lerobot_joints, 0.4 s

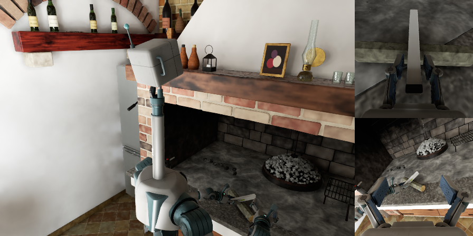R joints 0 20 12 139 -121 56 4, 459 -203 397, 82 57 -7, 51 -78 -37, 96. L joints 23 17 -23 69 -158 21 1, 678 204 73, 88 -22 -43, -24 -97 0, 39. Torso joints 569. Base. Camera -396 -807 1177, 48 82 -32, 86 -50 0
{"right_j1.pos": -0.3, "right_j2.pos": 20.3, "right_j3.pos": 11.6, "right_j4.pos": 138.6, "right_j5.pos": -121.3, "right_j6.pos": 56.0, "right_j7.pos": 3.6, "right_grip.pos": 100, "left_j1.pos": 23.4, "left_j2.pos": 16.6, "left_j3.pos": -23.4, "left_j4.pos": 68.7, "left_j5.pos": -157.7, "left_j6.pos": 20.9, "left_j7.pos": 1.4, "left_grip.pos": 40, "t1.pos": 569.0, "forward.pos": 0.0, "left.pos": 0.0, "turn_left.pos": 0.0}

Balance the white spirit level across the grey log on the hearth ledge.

{"right_j1.pos": -0.4, "right_j2.pos": 20.3, "right_j3.pos": 11.6, "right_j4.pos": 138.6, "right_j5.pos": -121.3, "right_j6.pos": 56.0, "right_j7.pos": 3.6, "right_grip.pos": 100, "left_j1.pos": 22.0, "left_j2.pos": 17.1, "left_j3.pos": -22.4, "left_j4.pos": 72.0, "left_j5.pos": -158.5, "left_j6.pos": 22.9, "left_j7.pos": 1.9, "left_grip.pos": 73, "t1.pos": 569.0, "forward.pos": 0.0, "left.pos": 0.0, "turn_left.pos": 0.0}
